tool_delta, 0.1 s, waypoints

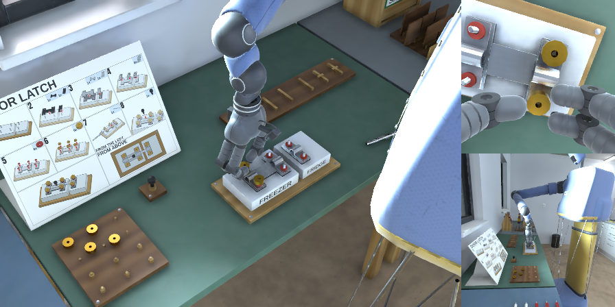R 42 1035 998, 0 100 -1, -63 -1 -78, 21, tips 0 -23 159, 15 21 160, -15 21 160. Base. Camera 1111, 1 71 71, 100 -1 0

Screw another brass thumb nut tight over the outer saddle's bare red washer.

R499501499501500410501t500500500i500499500m500501500 B500500500
